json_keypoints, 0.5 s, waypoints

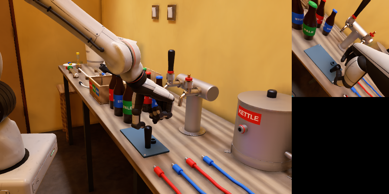R 519 114 90, -1 0 -100, 77 63 -1, 22, tips 24 36 154, 24 97 156, 9 62 106, -14 57 93, -30 55 84. Base. Camera 449 -704 467, 7 95 -31, 100 -6 1
{"arm": {"points": [519.7, 114.4, 210.3, 502.6, 100.9, 90.4, 535.1, 127.6, 90.1], "thumb": [24.0, 36.1, 154.5], "index": [23.9, 97.5, 156.2], "middle": [8.7, 61.6, 105.7], "ring": [-14.0, 57.5, 93.3], "little": [-30.0, 55.3, 84.4]}, "base": [0.0, 0.0, 0.000]}

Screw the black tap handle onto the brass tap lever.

{"arm": {"points": [518.7, 114.0, 185.6, 505.1, 103.2, 65.5, 532.1, 125.3, 65.6], "thumb": [24.0, 41.1, 154.5], "index": [23.9, 92.5, 156.2], "middle": [8.7, 61.7, 105.9], "little": [-29.8, 55.4, 84.6]}, "base": [-0.1, 0.0, 0.000]}
